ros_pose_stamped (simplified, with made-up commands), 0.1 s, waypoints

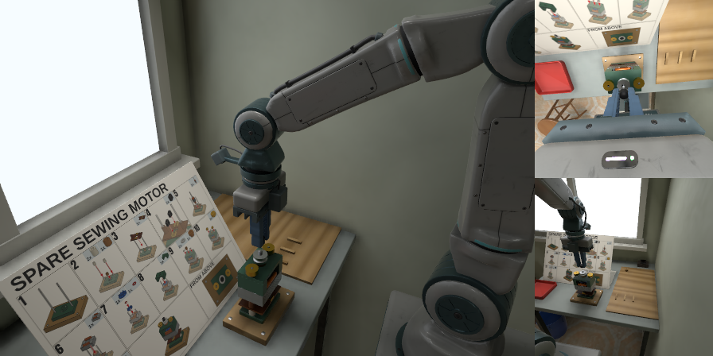R 414 28 201, 0 0 -100, -3 -100 0, 15. Base. Camera 173 511 626, 37 -79 -48, -90 -43 1
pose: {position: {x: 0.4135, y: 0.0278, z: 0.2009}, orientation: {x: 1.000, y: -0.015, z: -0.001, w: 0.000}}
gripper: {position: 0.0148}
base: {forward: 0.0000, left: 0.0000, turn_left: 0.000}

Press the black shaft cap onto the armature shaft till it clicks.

pose: {position: {x: 0.4139, y: 0.0279, z: 0.1852}, orientation: {x: 1.000, y: -0.015, z: 0.000, w: 0.000}}
gripper: {position: 0.0001}
base: {forward: -0.0007, left: 0.0000, turn_left: 0.000}
